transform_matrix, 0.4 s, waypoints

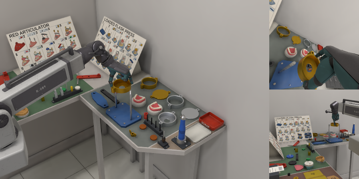R 670 59 1043, -4 -11 -99, 91 -42 2, 52, tips 15 -3 122, 16 97 121, 7 32 70, -8 28 65, -17 31 57. Base. Camera -88 -1186 2029, 45 68 -57, 83 -56 -1
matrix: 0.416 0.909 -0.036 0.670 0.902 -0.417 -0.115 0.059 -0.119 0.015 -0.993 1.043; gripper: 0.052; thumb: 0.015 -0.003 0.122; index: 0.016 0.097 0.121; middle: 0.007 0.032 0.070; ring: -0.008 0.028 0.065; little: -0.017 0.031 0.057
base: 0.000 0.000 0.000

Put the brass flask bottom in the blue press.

matrix: 0.416 0.909 -0.037 0.671 0.901 -0.418 -0.116 0.060 -0.120 0.015 -0.993 0.938; gripper: 0.037; thumb: 0.016 0.027 0.122; index: 0.016 0.070 0.123; middle: 0.007 0.032 0.071; ring: -0.008 0.028 0.064; little: -0.016 0.031 0.057
